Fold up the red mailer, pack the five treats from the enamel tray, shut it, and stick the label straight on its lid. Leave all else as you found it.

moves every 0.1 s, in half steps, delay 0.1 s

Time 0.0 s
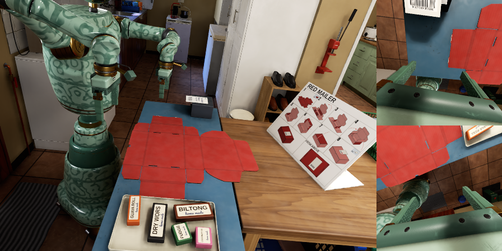C530 R442604444500600501486501401110e375523450 L482628551500600499487499401110e481575623

hold
R498492501 L498492501e499470498
R498478501e497482500 L498478501e494424499
R497462500e496468498 L498462501e488398497
R497456500e496462498 L498454501e484398495
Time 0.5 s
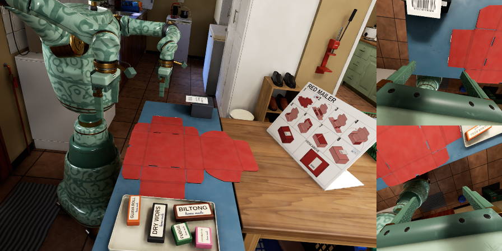C530 R442599444500600501486501401110e374519450 L482623551500600499487499401110e480561623

R498458501e498462497 L501456502e484414495
R501470502e501468494 L501470502e486434495
R503486500 L501486502e491458491
L500498500e496484495
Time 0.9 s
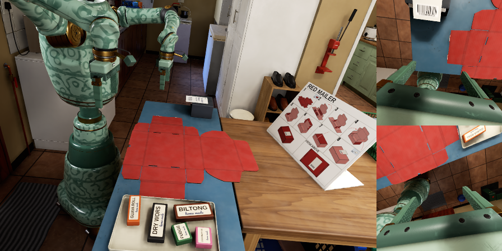C530 R442593444500600501486501401110e374512449 L482617551500600499487499401110e477546621

hold
hold
hold
hold
B500498500
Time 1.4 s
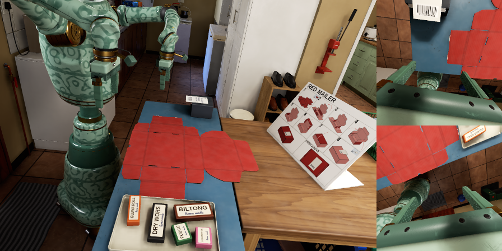C530 R442593444500600501486501401110e374512449 L482617551500600499487499401110e477546621

B499494501
B498489502
B498485503
B498481504
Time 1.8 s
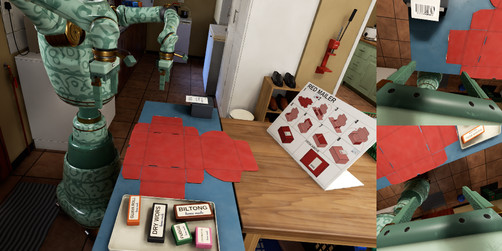C530 R442593441500600500486500401110e374512445 L481617548500600499487499401110e476546617

B497477505
B497473506
B496469507
B496465507
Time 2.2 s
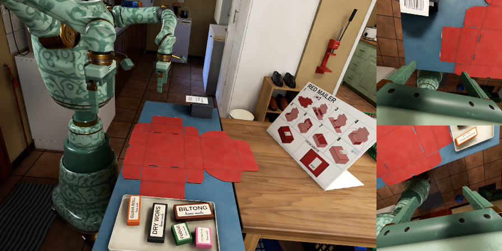C530 R441593431500600500488500401110e373512433 L479617539500600499489499401110e472546608

B496462508
B495460509
B495458509
B495456509
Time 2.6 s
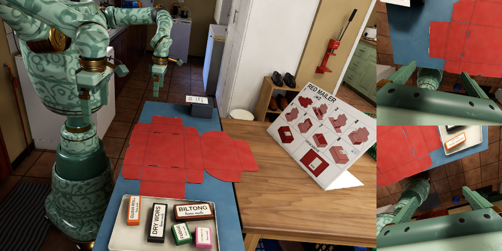C530 R441593414500600501491501400110e373512416 L475617523500600499492499400110e466546593

B494455509
B494454509
B495454509
B495454510
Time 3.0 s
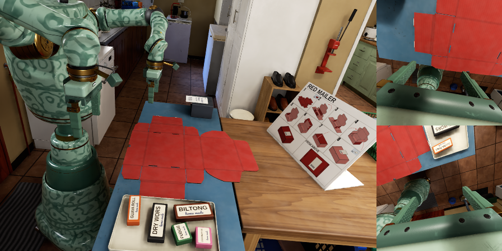C530 R440593398500600501493501400110e372512396 L472617507500600499494499400110e461546575

B495454510
B495455509
B494457509
B495459509
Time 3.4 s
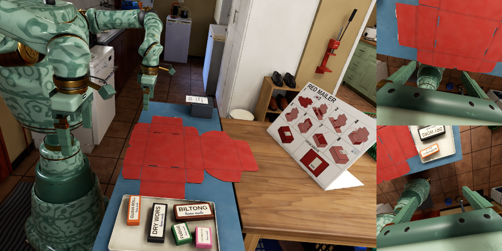C530 R440593380500600501496501400110e372512376 L469617490500600499497499400110e456546558

B495461508
B495463507
B496467507
B497470506
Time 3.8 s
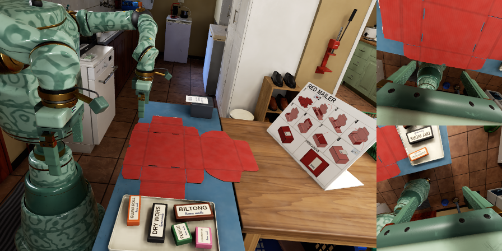C530 R441593365500600501499501400110e373512360 L466617476500600499500499400110e452546544

B497474505
B497478505
B498482504
B499487503
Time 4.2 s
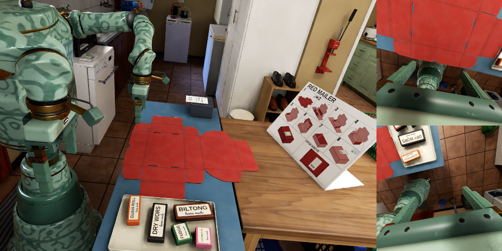C530 R441593355500600501500501400110e373512350 L465617467500600499501499400110e450546535

B499491502
hold
hold
hold
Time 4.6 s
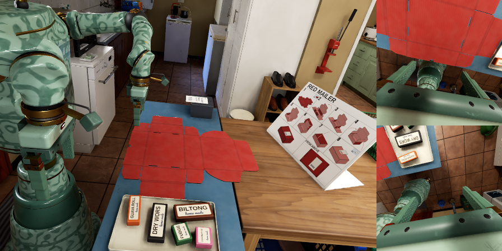C530 R442593352500600501501501400110e374512348 L465617464500600499502499400110e449546533

hold
hold
L517508507
L538516519500500497494
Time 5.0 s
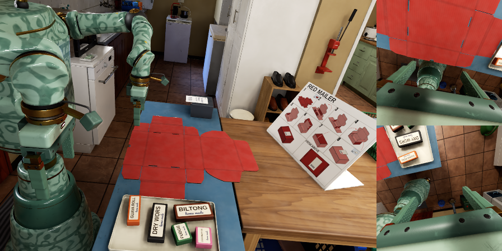C530 R442593352500600501501501400110e374512348 L465617464500600499502499400110e449547534

L561524530502500496500
L577534535504498495497
L580542536504498495500
L572552532504500495500
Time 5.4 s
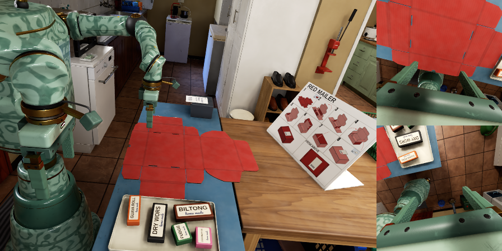C530 R442593353500600501501501400110e373512348 L480623471503600501503501400101e450554535

L549570524
L527584513
L511574505499500496500
L500554500
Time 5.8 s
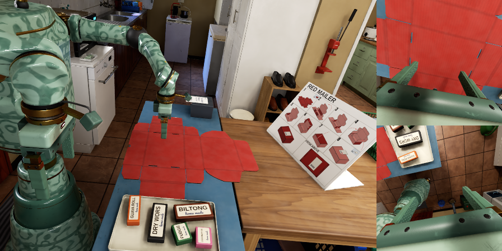C530 R442593353500600501501501400110e373512348 L490639475504600502503502400101e450566532

L497528500
hold
L499500498500500500500
hold
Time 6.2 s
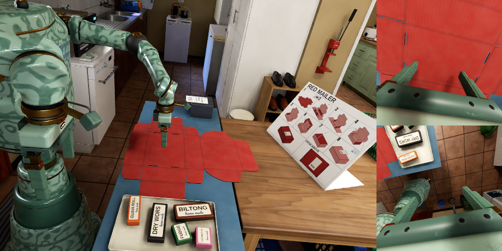C530 R442593353500600501501501400110e373512348 L490644475505600502503502400101e450568532

hold
hold
R499504498500502500500
R495514494500506497500
R492530486501510494500e486526481
